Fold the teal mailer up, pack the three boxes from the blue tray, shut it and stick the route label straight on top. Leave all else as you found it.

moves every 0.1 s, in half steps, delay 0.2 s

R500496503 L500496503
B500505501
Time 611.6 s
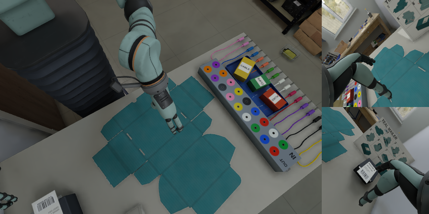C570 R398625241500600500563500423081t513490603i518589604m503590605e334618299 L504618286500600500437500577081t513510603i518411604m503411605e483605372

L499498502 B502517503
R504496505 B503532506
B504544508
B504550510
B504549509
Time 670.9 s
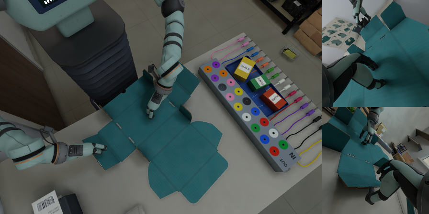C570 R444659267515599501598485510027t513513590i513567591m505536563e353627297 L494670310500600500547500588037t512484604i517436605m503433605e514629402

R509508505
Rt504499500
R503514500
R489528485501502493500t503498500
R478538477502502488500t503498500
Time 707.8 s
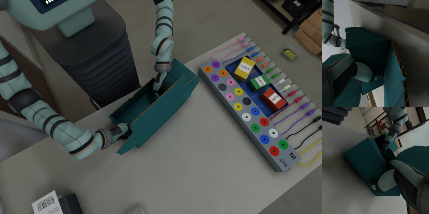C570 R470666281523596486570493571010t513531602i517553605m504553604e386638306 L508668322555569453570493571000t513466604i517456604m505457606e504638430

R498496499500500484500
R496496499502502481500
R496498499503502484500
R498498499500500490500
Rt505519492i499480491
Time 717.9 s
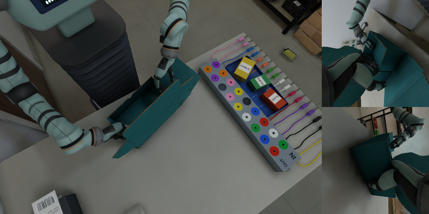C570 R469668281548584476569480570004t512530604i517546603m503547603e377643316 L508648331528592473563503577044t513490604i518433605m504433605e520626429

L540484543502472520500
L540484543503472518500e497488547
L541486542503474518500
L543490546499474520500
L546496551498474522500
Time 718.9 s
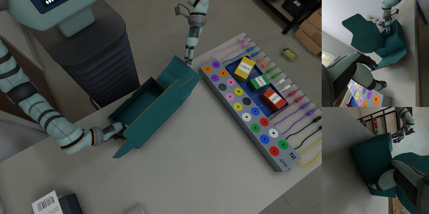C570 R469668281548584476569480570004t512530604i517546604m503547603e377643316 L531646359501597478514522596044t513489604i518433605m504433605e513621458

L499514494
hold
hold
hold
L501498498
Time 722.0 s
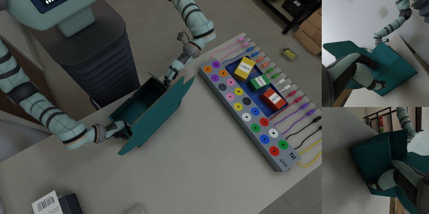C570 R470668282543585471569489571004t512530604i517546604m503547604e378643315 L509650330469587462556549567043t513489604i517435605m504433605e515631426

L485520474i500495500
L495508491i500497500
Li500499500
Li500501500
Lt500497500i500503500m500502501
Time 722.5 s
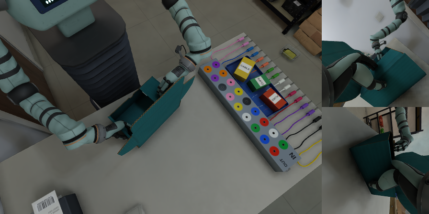C570 R470668282543585471569489571004t512530604i517546604m503548604e378643315 L505654324466586463559550563045t513490604i518431605m504433605e513633420

L503506497508500494500t500495500i500508500m500504501
L503510497516500487500t500495500i500505500
L503512497518498484500t500501500i500505500m499500500
L501512498517498486500t500494499m500502499
L501510498517500486500m500502499
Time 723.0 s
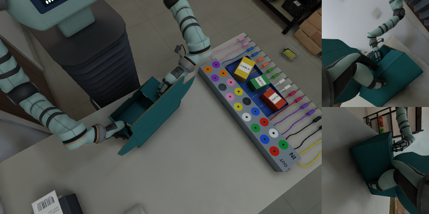C570 R470668282543585471569489571004t512530604i517546604m503548604e378643315 L505656324473592471563540567039t513486605i518436605m504434606e516631419

L503512497518500484500t500493499i500504499m500503499
L503512497516500484500i500505499m500503500
L501510498513500487500i500505499m500503500
L501510498515500489500t500497500i500505500
L501512498513500487500t500497500m500502500
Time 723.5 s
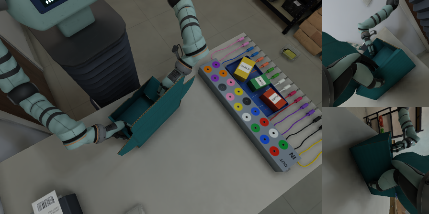C570 R470668282543585471569489571004t512530604i517546604m503548604e378643315 L505659324486598485567521572031t513481604i518439605m504437605e519627417

L505516497503498487500t500496500i500504500m500502500
L508520494493498486500
L506522492487498487500
L506522492487498487500t500496499i500505499m500502500
L508522494487498487500t500494499i500506499m500503500
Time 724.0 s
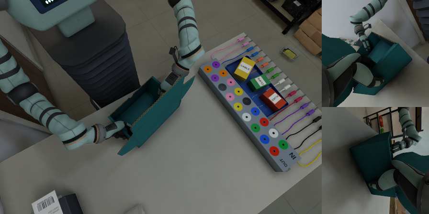C570 R470668282543585471569489571004t512530604i517546604m503548604e378643315 L506663323499599485567512573026t513479604i518441605m504440605e518628416

L506520492489498488500t500493499i500506499
L505512494494498492500t500492499i499506499m500503500
L503506497497500497500t500491498i499506499m500503499
Lt500489498i499507499
Lt500493498i500505499
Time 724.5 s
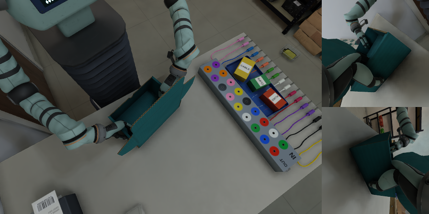C570 R470668282543585471569489571004t512530604i517546604m503548604e378643315 L508667322507597477568512573021t513477604i518444605m504443605e515631419

Lt500492498m500501500
L504504495t501486496i500509497m500503499
L504504498497500500500t501485496i500510497
L504502498t501484495i499511497m500505498
L504502498t501483495i499512497
L504502498497500500500t501483495i499513497
L504500498t501482494i500514496m500506498e491508505
L506500499
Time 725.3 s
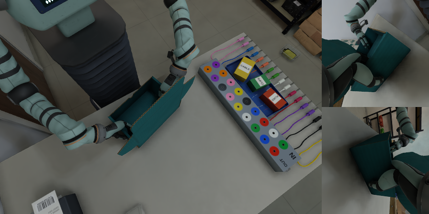C570 R470668282543585471569489571004t512530604i517546604m503548604e378643315 L508667323507597476568513572020t513476604i517444605m503443604e515631420

L506500499499498502500t501480493i499516495
hold
L506500499497500500500t501479492i499517494m500508497
hold
L506498499t502478491i499519493
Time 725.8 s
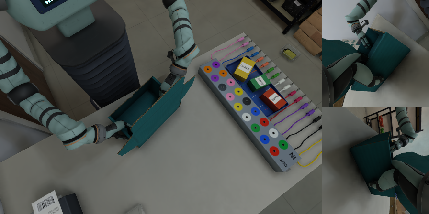C570 R470668282543585471569489571004t512531604i517546604m503548604e378643315 L508666323507596474567514573019t513475604i517443605m503443605e514632420

hold
L506498502497498500500t502476490i499520492m501509496
L506498502496498499500
L506498502494500498500t503476490i500521492m501510496
L506496502494500498500t503475489i500521492m500510496
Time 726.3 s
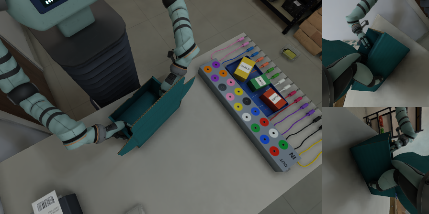C570 R470668282543585471569489571004t512531604i517546604m503548604e378643315 L508666323508596472567516573016t513473603i517445605m503444604e513632422

L504496501496498499500
L503498500t502477490i499518493m500509497
hold
Lt502478489
Lt502477489i498516494m500507498
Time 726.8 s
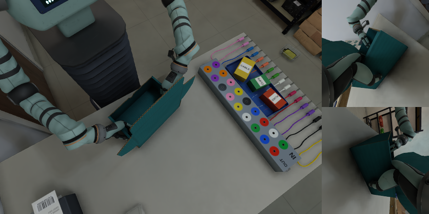C570 R470668282543585471569489571004t512531604i517546604m503548604e378643315 L509666324509595469567517573004t514468602i519452603m504450602e513633423

L501498498498500499500t502478490i499514494
L501502498492500494500t502482492i501512495m500506498
L500508497486498489500t503484494i503511496m501505499
L498510499486496486500t503486495i502510497m501504499
R501516498 L497510500486496486500t502486495i500508497m501503499
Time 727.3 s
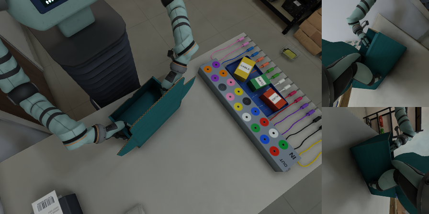C570 R470668282543585471569489571004t512531604i517546604m503548604e378643315 L509667324512593466567518572004t512468603i516452604m503451603e510635425

L496514499484496484500t502488496
L496516499486496486500i500507497
L498516499491498492500t503489496
Lt503488496m500502499
hold
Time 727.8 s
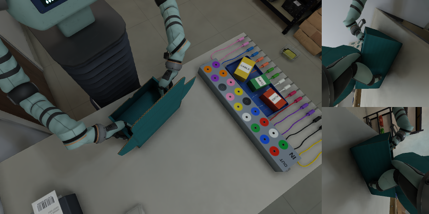C570 R470668282543585471570489571004t512531604i517546604m503548604e378643315 L509667324525585454567520572005t511469603i517452604m504450604e504638430

hold
R501506498 L498506496t503489496
R501496498 L498494496
R501486498498500496500 L499486494498504496500
R500478500498502496500 L501480493
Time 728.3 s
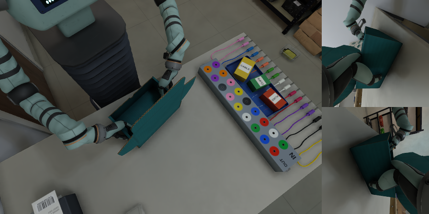C570 R470668282543585471569490571004t512531604i517546604m503548604e377643315 L509667324525585454567519572005t512469603i517452604m504450604e505638430

R497482503 L498484496
L497490500498502499500
hold
L497498500
B500501499
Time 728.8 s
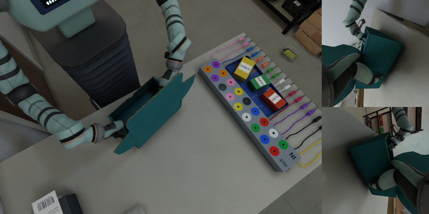C570 R470665281544585469570490571004t512531604i517546604m503548604e377643315 L510664323525585453568519570005t512469603i517452604m504450604e506637429

B502508493
B506521483
B511535472
Lt501489496i500506498 B515546464
B516552459
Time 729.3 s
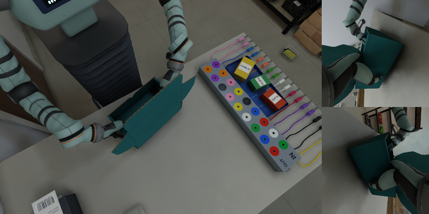C570 R471665282543584467573489567004t512531604i517546604m503548604e381643321 L513664321523585452572518567005t512469603i517452604m504450604e517637429

B516552457
B516548460
B513540468
B508527478
B504512490
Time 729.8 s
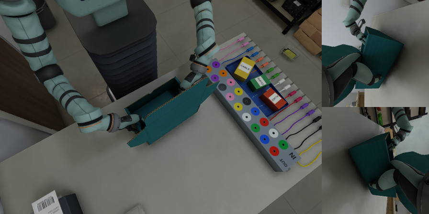C570 R483665286536585461583490555004t512531604i517546604m503548604e397643337 L531665319515585449581519555005t512469603i517452604m504450604e547637424

hold
hold
hold
hold
hold
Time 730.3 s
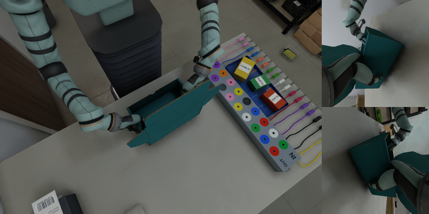C570 R482665286536584460584489554004t512531604i517546604m503548604e399643339 L530664318515585449582518554005t512469603i517452604m504450604e551637423

hold
hold
hold
R497502501 L491502500
R497510501 L492510498
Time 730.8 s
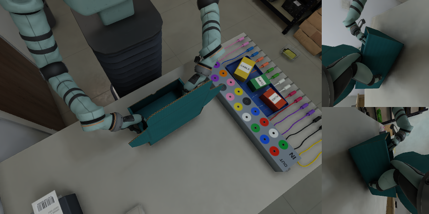C570 R483665286536585460584490554004t512531604i517546604m503548604e399643339 L531665318514585449582519554005t512469603i517452604m504450604e551637423

R497512501 L495512497
R499510502 L495510497
L496506500
R498502504 Lt501488496m500502499
hold
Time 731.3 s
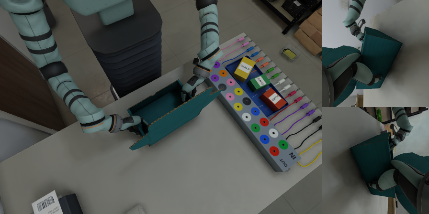C570 R483668285535585461584490553004t512531604i517546604m503548604e399643339 L531667317514585449582519554005t512469603i517452604m504450604e550638422

hold
R500498500510498498500t502525489i500488495m501495498 L496498498506502505500t501491497i500505498m500501499
R499494497523496498500t501509497i500496498m500498499 L497496496514504512500t500497499i500502499m500501500
R498492495530494499500t501500500i500501500m500501500 L499496497515506514500t500501500i500499500m500499500
R497490496529494501500t501499500i500502500 L499494497516506513500t500501500i500499500m500498500
R498492499517496506500t501499500i500502500m500502500 L499492497516504508500t500502500i500498500m500497500
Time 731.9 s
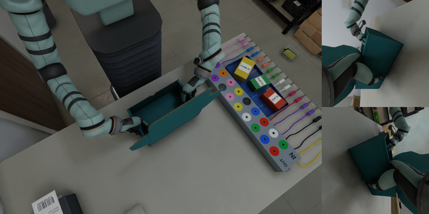C570 R483668285535589472583484553005t511530605i517547604m504548604e400640333 L530667317508589455582520554006t512470603i518452604m504450604e553635419

R499492502506498510500t500499500i500502500m500502500 L498494499513502500500t500502500i500497500m500497500
R501492503503498511500t500494499i500506500m500506500 L497494501513502497500t500506500i500493500m500494500
R501490503503498513500t501487499i500513501m500512501 L496490503513502497500t501513501i500487501m500489501
R498470508503498517500t501483499i500518501m500515501 L493472505518502496500t501517501i500483501m500484501
R497448514504498522500t501487500i500514501m500513501e501474462 L489446508522502496500t501520501i500480501m500483501
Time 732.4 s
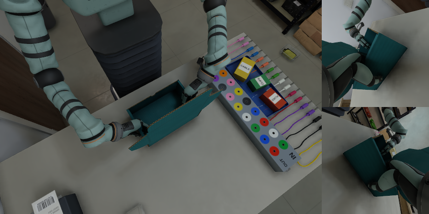C570 R482666285529595484583484554014t512525605i517552604m503553604e401637327 L530666317503595468583515554016t511475603i518447604m504445604e557631413

R495424518505498525500t500493500i500507500e501464449 L486424513525502495500t501520500i500480500m500481500
R492416516506500523500m500503500e497454445 L489414517522498496500t501517501i500482500m500481500
R486440506512512511500e489468465 L511438522514484498500t500513500
R479466496518524500500e481490493 L536470527505470503500t500508500i500494500
R479482494519528494500 L544488529502464505500i500498500
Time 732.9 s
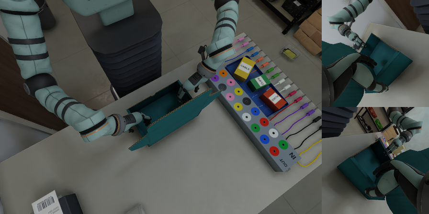C570 R481650288509599489585498553044t513511604i517567605m503567605e399628315 L528650320508599487582501557072t513502605i518418606m504418606e567620406

R480484492520530492500 L544492527500464504500e508504547
R480484490519530494500 L544498527499464502500e503508547
R479486489519528494500 L543502526501462503500e502506544
R479486489517528493500 L542502524501462503500e501504541
R480486490517530493500 L542502524501464503500e498504539
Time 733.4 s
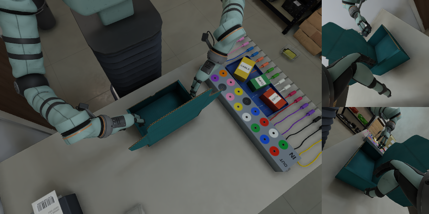C570 R475646286513599504596486526044t513511604i517567605m503567605e393629317 L540648328508599491558503581081t513507604i518414605m504414605e570621419

R480486492519530494500 L541504525501464503500
R478484491519530494500 L541504525499462502500
R478484491517528493500 L541502525499462502500
R480486492517528493500 L541502525501462503500
R480486492517530493500 L541504525501464503500
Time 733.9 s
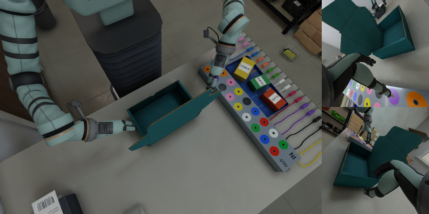C570 R470642283522596517597478495044t513511604i517567605m503567605e386630321 L552649334507600494525504597081t513507604i518414605m504414605e569622430

R478486491519530494500 L541504525499464502500
R478486491519528494500 L541504525499462502500
R480486492517528493500e488508519 L541502525501462503500
R480486492517530493500 L541502525501464503500
R478486491519530494500 L541504525501464503500e486512515
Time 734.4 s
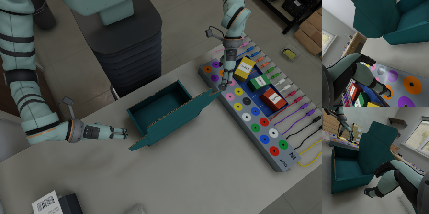C570 R464638281534591525590476464044t513511604i517567605m503567605e381631326 L564651341506600496489504599081t513507604i518414605m504414605e567622438

R477486493519528494500 L541504525501462503500
R479486494517530493500 L542502524499462502500
R479486494517530493500 L542502524500464500500
R481486493516526495500 L541504525502464501500
R488490496511516497500 L541504525501462503500
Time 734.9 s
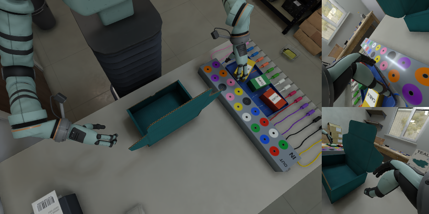C570 R459635278548583529574479436044t513511604i517567605m503567605e376632331 L576652348504600498455503589081t513507604i518414605m504414605e563625442

L541504525501462503500
L541502525499462502500
L541506525499464502500
L536524523501468503500
L528538519502474501500
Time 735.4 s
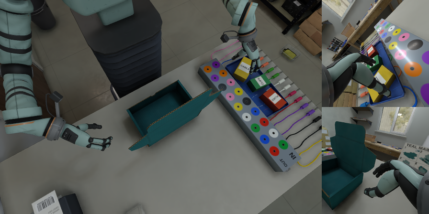C570 R457634277552580529567482428044t513511604i517567605m503567605e375632332 L588654354501600499426501567081t513507604i518414605m504414605e561627443

L517526511500484500500
hold
hold
hold
hold
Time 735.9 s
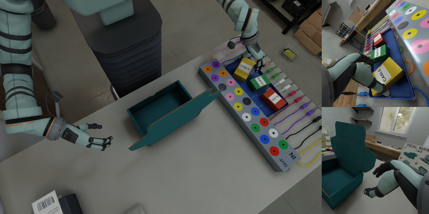C570 R457634277552580529567482428044t513511604i517567605m503567605e375632332 L593660358500600500416500554081t513507604i518414605m504414605e558629442

hold
R497498501 L498496504
L497494505
R496498503
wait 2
L501510498500502500500t500497500i500501500m500502500
